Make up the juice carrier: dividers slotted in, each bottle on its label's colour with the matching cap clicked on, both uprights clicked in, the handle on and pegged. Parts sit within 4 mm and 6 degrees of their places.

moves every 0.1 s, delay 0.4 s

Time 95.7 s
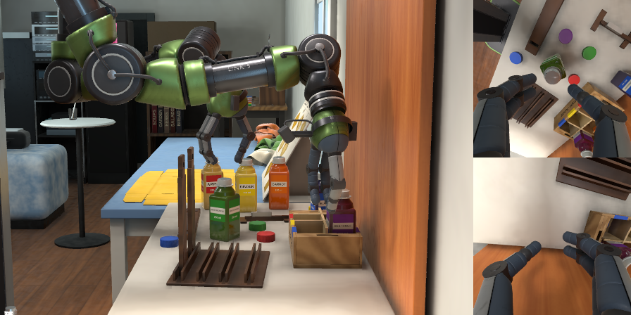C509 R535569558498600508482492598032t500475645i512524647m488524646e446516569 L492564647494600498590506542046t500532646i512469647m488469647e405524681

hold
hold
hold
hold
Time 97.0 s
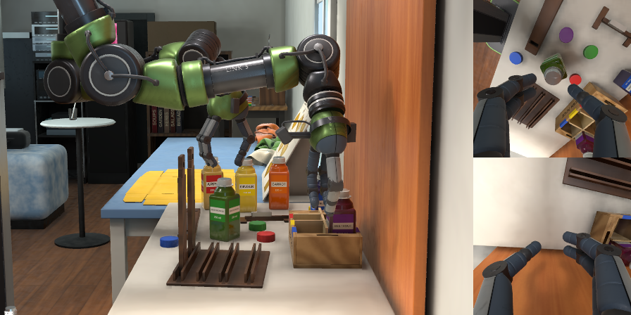C509 R535569556499600507483493598032t500475645i512524647m488524646e446516569 L492566647494600497591507542046t500532646i512469647m488469647e405524682

L499515500
L499510500
L499506500
hold
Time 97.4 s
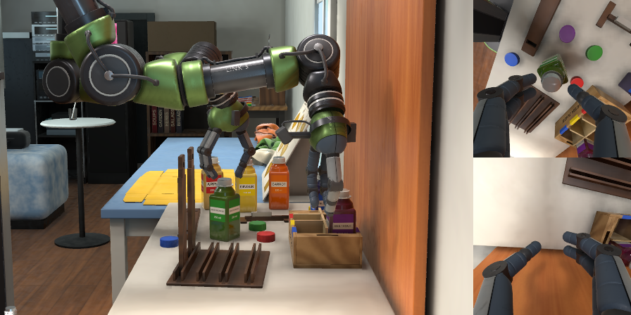C509 R535569556499600507483493598032t500475645i512524647m488524646e446516569 L492573647494600497591507542046t500532646i512469647m488469647e404524682

hold
hold
hold
Lt500495500i500506500m500506500
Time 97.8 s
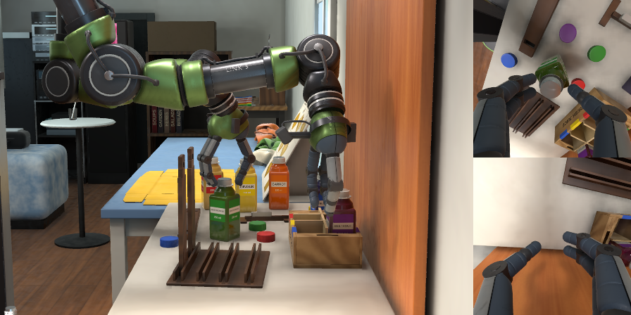C509 R535569556499600507483493598032t500475645i512524647m488524646e446516569 L492575647494600497591507542046t500532646i512469647m488469647e404524682

L499500500500501500500
Lt500495500i500506500m500506500
Lt500495500i500506500m500506500
Lt500495500i500506500m500506500
Lt500495500i500506500m500506500
Lt500496499i500504499m500504499
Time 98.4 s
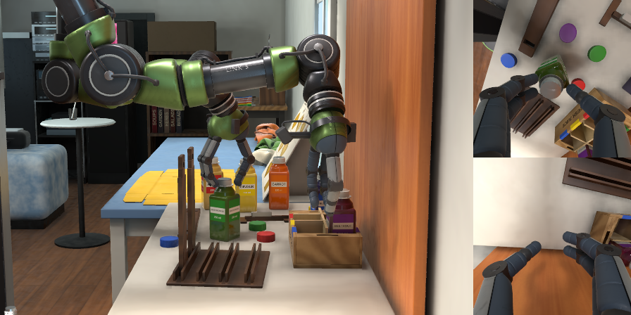C509 R535569556499600507483493598032t500475645i512524647m488524646e446516569 L492576647494600497591507542037t500528646i512474647m488474647e404524682

Lt500494498i500505498m500505498
L500499500t500493498i500507498m500507498
L500498500m500505498
L499493500m500505499
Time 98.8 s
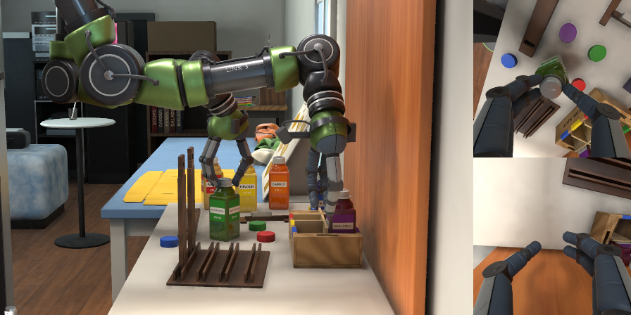C509 R535569556499600507483493598032t500475645i512524647m488524646e446516569 L492576647494600497591507541029t500524646i512478648m488478647e404524682

L499485500
L505473500500497500500
L516460499500491500500t500494498i500505498m500504499
L532453497500486500500
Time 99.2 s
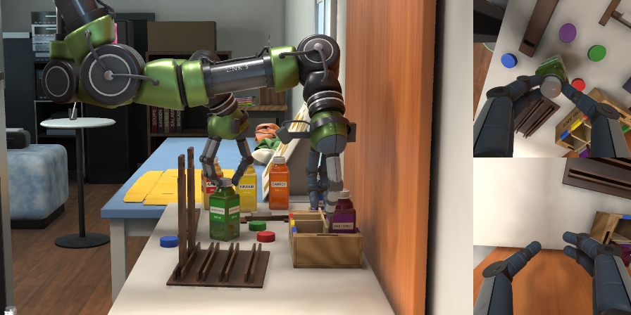C509 R535569556499600507483493598032t500475645i512524647m488524646e446516569 L492575647494600497591507541024t500522645i512480647m488480646e404524682

L547453494500483500500t500492498i500507498m500506498
L560458491499483500500
L568465489499483500500t500491497i500508498m500507498
L572473486499483500500
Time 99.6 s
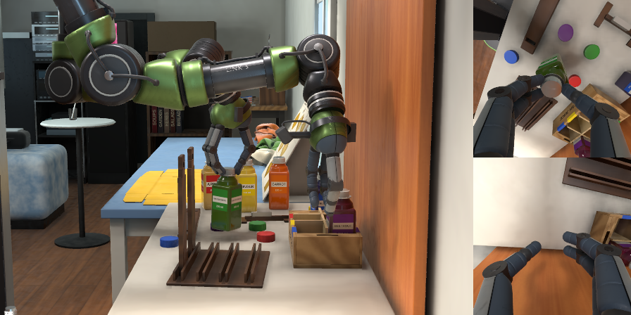C509 R535569556499600507483493598032t500475645i512524647m488524646e446516569 L496566647494600496588507547023t500521645i512481647m488481647e409525679

L574479484500483500500t500489496i500510497m500509497
L574485481500483500500
L574489480501482500500t500488496i500511496m500510497
L567495480502482500500
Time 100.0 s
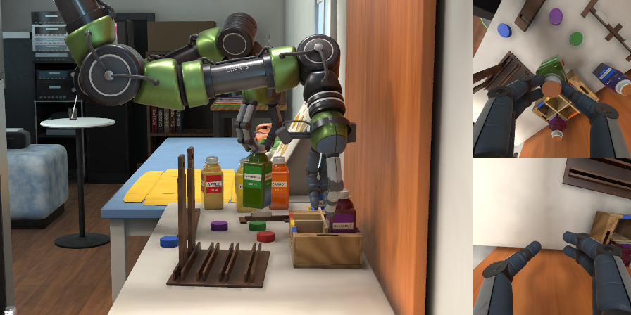C509 R535569556499600507483493598032t500475645i512524647m488524646e446516569 L516555644494600494578508562022t500520645i512481647m488482647e429522670

L556501483502481499500t500486495i500512495m500511496
L539506487502484499500
L522508493500488498500t500485494i500514495m500513495
L509507497
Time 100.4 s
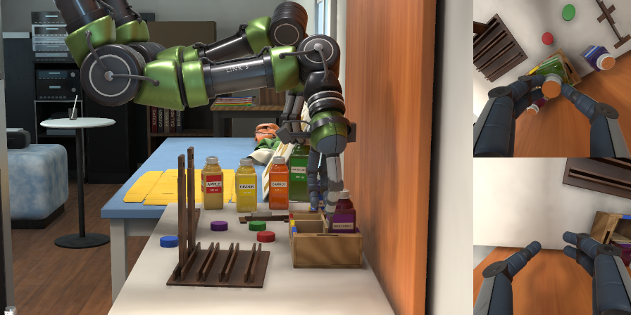C509 R535569556499600507483493598032t500475645i512524647m488524646e446516569 L539552638494600494565508576021t500520645i512482647m488482647e452512661

Lt500483494i500515495m500514495
L499501501499499499500
L499499501t500482493i500516494m500515494
hold
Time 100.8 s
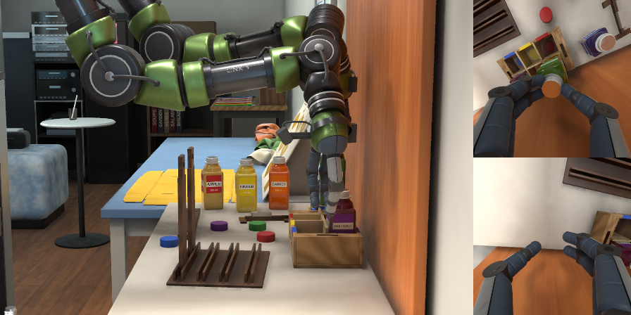C509 R535569556498600507483493598032t500475645i512524647m488524646e446516569 L549554634496600495553507584020t500519644i512482647m488482646e462505657

Lt500481492i500518493m500517493
hold
L500499501t500479491i500519492m500518493
L501500502499500501500
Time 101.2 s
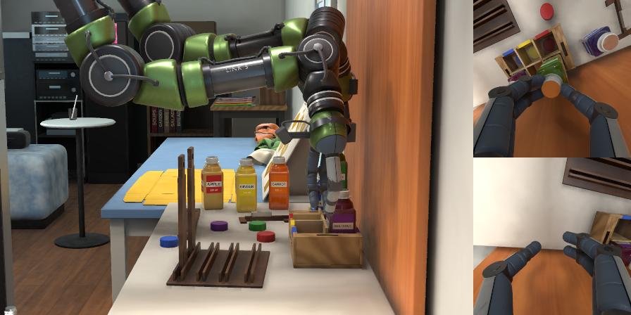C509 R535569556499600507483493598032t500475645i512524647m488524646e446516569 L549555634497600494552507585020t500519644i512482647m488482647e462505657

L502501503
L502503503499501501500
L501504503
L500504502
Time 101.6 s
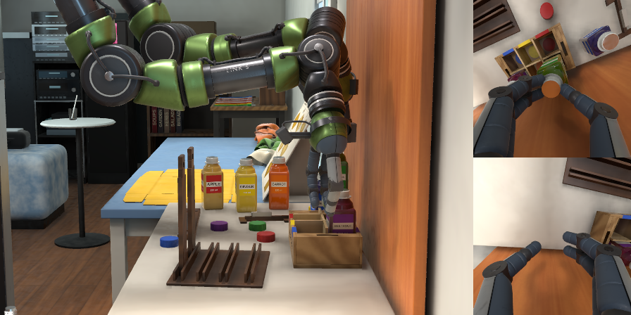C509 R535569556499600507483493598032t500475645i512524647m488524646e446516569 L550555635497600494552507585020t500519644i512482647m488482647e462505657

L499503501
L498503501
L498502500
L497502499
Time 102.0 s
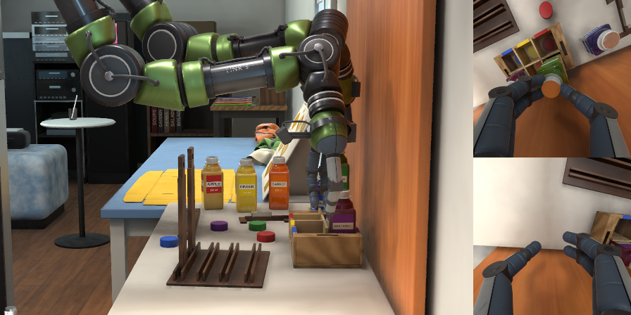C509 R535569556498600507483493598032t500475645i512524647m488524646e446516569 L551556635496600493553508584020t500519644i512482647m488482647e463505657

L496502498
L496502497
L496503498
L497504499
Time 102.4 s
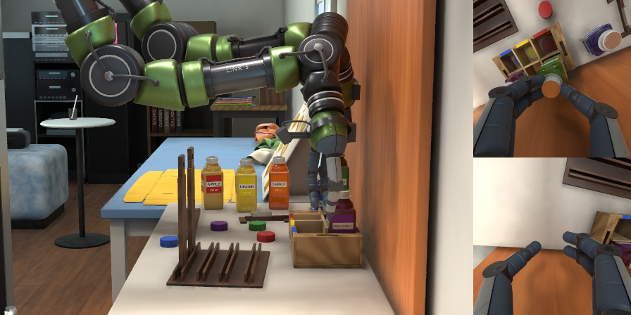C509 R535569556499600507483493598032t500475645i512524647m488524646e446516569 L550558635495600493553508584020t500519644i512482647m488482647e463505657

L498505500
L499505501
L500505502
L500505502
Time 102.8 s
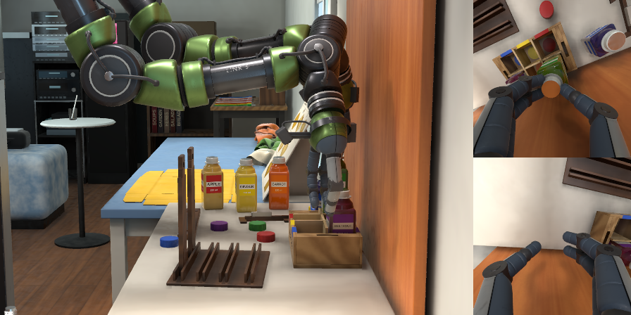C509 R535569556498600507483493598032t500475645i512524647m488524646e446516569 L550559634495600493553508584020t500519644i512482647m488482647e462505657

L500506502
L500506501t500480492i500520492
L500505501
L499505501
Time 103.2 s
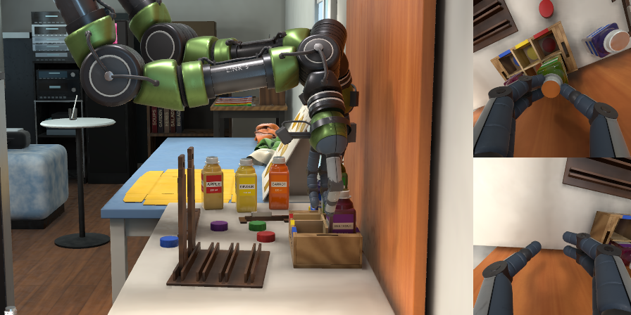C509 R535569556499600507483493598032t500475645i512524647m488524646e446516569 L550561634495600493553508584020t500519644i512482647m488482647e462505657

L499505501
L498506501
L499506501
L499506501
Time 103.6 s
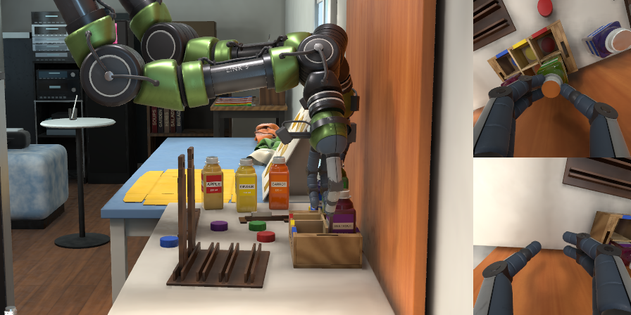C509 R535569556499600507483493598032t500475645i512524647m488524646e446516569 L550563635495600493553508584020t500519644i512482647m488482647e463505657

L499505500
L499505500
L499505500
L498506501
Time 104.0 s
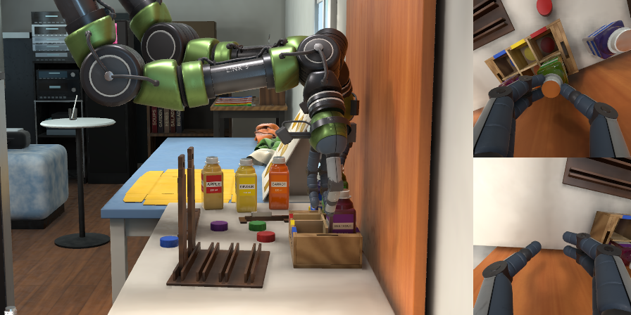C509 R535569556499600507483493598032t500475645i512524647m488524646e446516569 L550566635495600493553508584020t500519644i512482647m488482647e463505657

L498506501
L498506501
L499505501
L499505501
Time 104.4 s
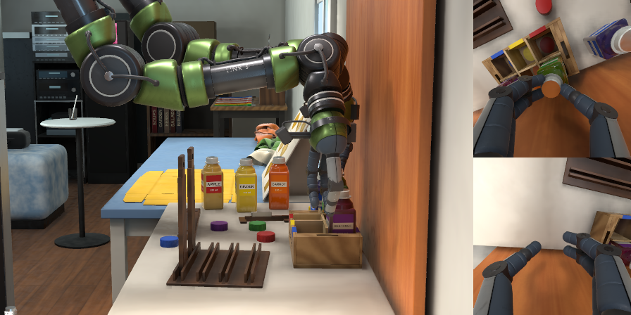C509 R535569556498600507483493598032t500475645i512524647m488524646e446516569 L550568635495600493553508584020t500519644i512482647m488482647e463505657

L499505500
L499506500
L499505500
L499505501
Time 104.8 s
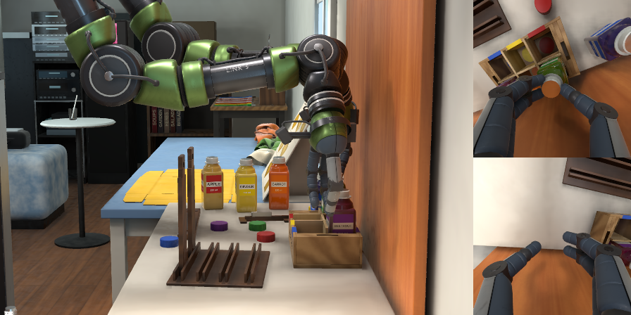C509 R535569556499600507483493598032t500475645i512524647m488524646e446516569 L550570635495600493553508584020t500519644i512482647m488482647e463505657

L498505501
hold
hold
Lt500481492i500520491m500519492
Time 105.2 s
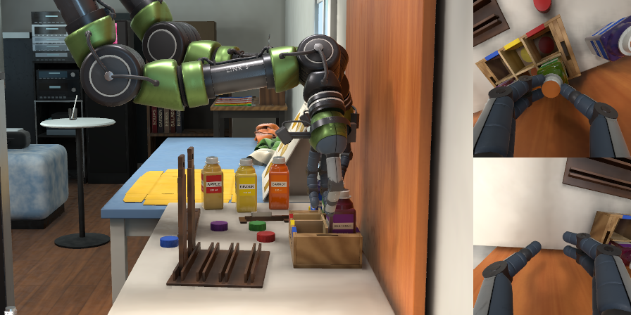C509 R535569556498600507483493598032t500475645i512524647m488524646e446516569 L550572635495600493553508584020t500519644i512482647m488482647e463504657

L499501501
hold
hold
R497498489496503500500 L499500501t500487495i500515494m500514495
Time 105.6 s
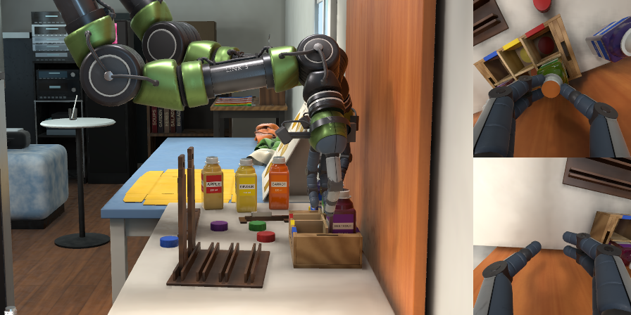C509 R535569556499600507483493598032t500475645i512524647m488524646e446516569 L550573635496600493553508584019t500519644i512482647m488482646e463504657

R494498476494506500500 L499499500t500496499i500504499m500504499
R490498456495510500500 Lt500501500i500499500m500499500
R486499440499514500500 L499498500t500502500i500498500m500498500
R483499430502516500500 L499490500t500503500i500497500m500497500
R482500430503516500500 L498480502499499500500t500504500i500495500m500495500
R484500442503513499500 L498472509499496498500t500506500i500495499m500494499
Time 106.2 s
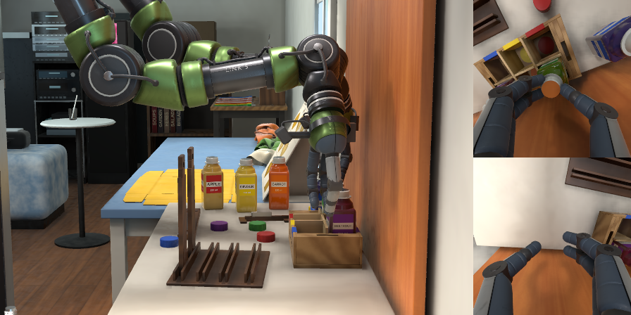C509 R534569552499600504487496599032t500475645i512524647m488524646e446516568 L550573635496600493553508584021t500519644i512481647m488482647e464504656

R487499458502509499500 L496470521498493496500t500504501m500496500
R492499476501506499500 L494471541496492495500t500502501i500499500
L492475559495493495500
L492484571496496498500
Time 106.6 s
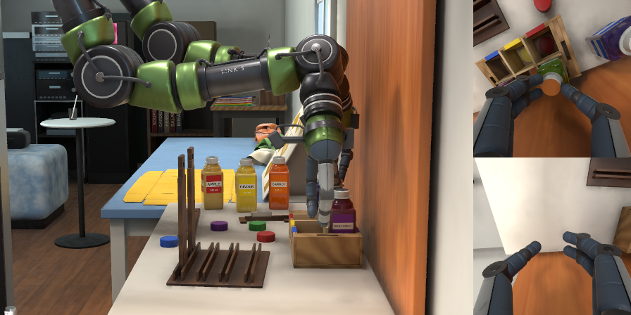C509 R530569531499600505503495600032t500475645i512524647m488524646e445516561 L550570635496600493553509585029t500523644i512477647m488477647e463505657

L493494572498501501500
L496501559503507503500
R499499500 L498506541506511504500
L499508523507511503500
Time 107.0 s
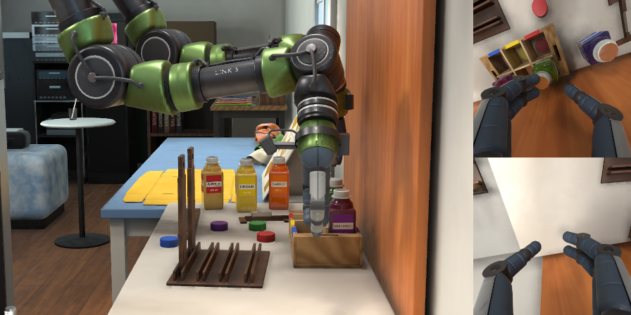C509 R528569523501600507509493599032t500475645i512524647m488524646e445516559 L549562646501599489547509588035t500526645i512474647m488474647e456511665

L499510511505509502500
hold
L498504502
L498502501500501500500
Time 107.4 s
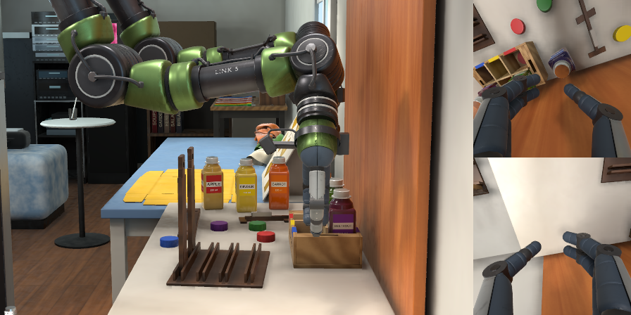C509 R528569523501600507510493599032t500475645i512524647m488524646e445516559 L548562664498600491552509585035t500526645i512475647m488474647e455513670

hold
L499500500
hold
L500500500t500504500i500496500m500496500
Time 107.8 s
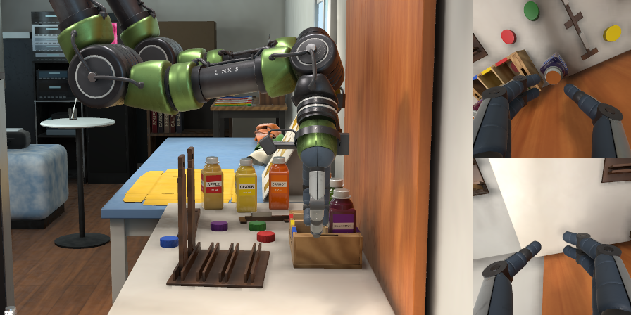C509 R527569523501600507510493599032t500475645i512524647m488524646e445516559 L548564666496600494557507582035t500526645i512475647m488474647e454513671

L500506500500501500500t500506500i500494500m500495500
L500513500
L500519500
L500521500500501500500
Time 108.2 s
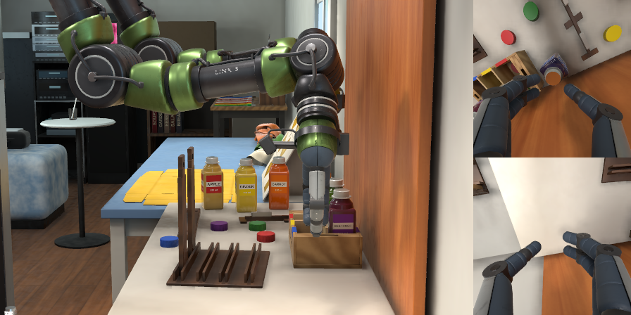C509 R527569523501600507510493599032t500475645i512524647m488524646e445516559 L548564666496600494557507582036t500527645i512474647m488474647e455513671

L500521500
L499519500
L499515500
L499511501
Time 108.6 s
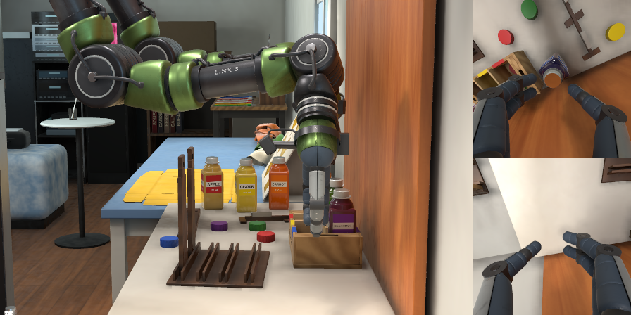C509 R527569523501600507510493599032t500475645i512524647m488524646e445516559 L548569665496600494558507581046t500532645i512469647m488469647e455513670

hold
hold
hold
hold
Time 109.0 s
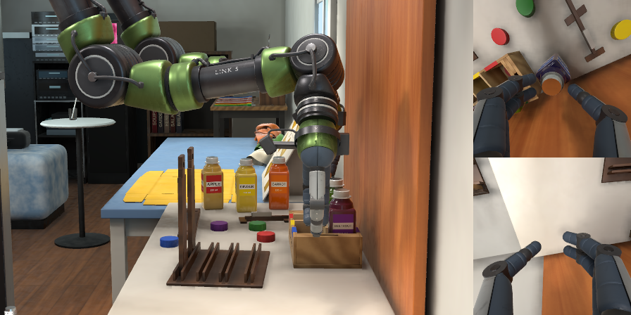C509 R527569523501600507510493599032t500475645i512524647m488524646e445516559 L548575665496600494558507581046t500532645i512469647m488469647e455512670

Lt500496500i500505500m500505500
Lt500495500
Lt500495500i500506500m500506500
Lt500495500i500506500m500506500
Lt500495500i500506500m500506500
Lt500495500i500506500m500506500
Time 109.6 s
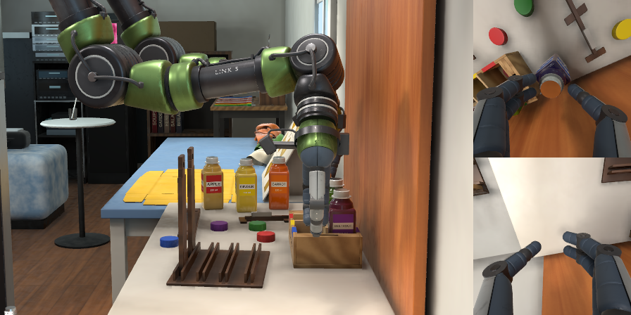C509 R527569523501600507510493599032t500475645i512524647m488524646e445516559 L548575665496600494558507581042t500530645i512471647m488471647e455512670

Lt500495500i500506500m500506500
Lt500501500i500501500m500506500
Lt500495498i500505498m500504498
Lt500494498i500506498m500504498
